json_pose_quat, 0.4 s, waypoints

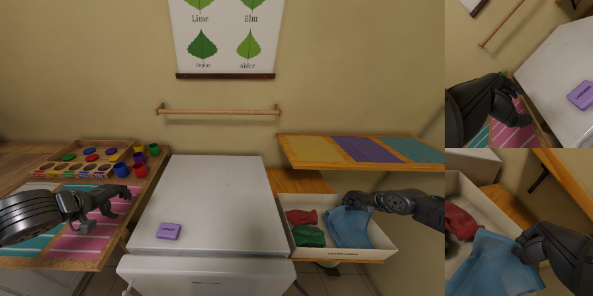R 495 -508 122, -2 1 -100, 100 1 -2, 0, tips 18 40 101, 20 51 106, 4 43 103, -11 40 102, -23 43 92. L 412 305 262, 18 -2 -98, -97 17 -18, 43, tips 12 -12 105, 18 -67 106, 3 -68 105, -11 -68 102, -23 -70 92. Base. Head 0 34. Camera 141 -1 662, 82 0 -57, 0 -100 0
{"right": {"position": [0.495, -0.508, 0.122], "rotation": [0.007, -0.704, -0.710, 0.004], "gripper": 0.000, "thumb": [0.018, 0.040, 0.101], "index": [0.020, 0.051, 0.106], "middle": [0.004, 0.043, 0.103], "ring": [-0.011, 0.040, 0.102], "little": [-0.023, 0.043, 0.092]}, "left": {"position": [0.412, 0.305, 0.262], "rotation": [0.061, -0.641, 0.762, -0.068], "gripper": 0.043, "thumb": [0.012, -0.012, 0.105], "index": [0.018, -0.067, 0.106], "middle": [0.003, -0.068, 0.105], "ring": [-0.011, -0.068, 0.102], "little": [-0.023, -0.070, 0.092]}, "base": [0.000, 0.000, 0.000], "head": [-0.001, 0.600]}

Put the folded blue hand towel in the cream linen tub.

{"right": {"position": [0.527, -0.507, 0.090], "rotation": [-0.018, -0.706, -0.708, -0.019], "thumb": [0.017, 0.064, 0.086], "index": [0.016, 0.028, 0.096], "middle": [0.004, 0.038, 0.101]}, "left": {"thumb": [0.012, -0.011, 0.105], "middle": [0.003, -0.067, 0.105], "ring": [-0.011, -0.067, 0.103]}}
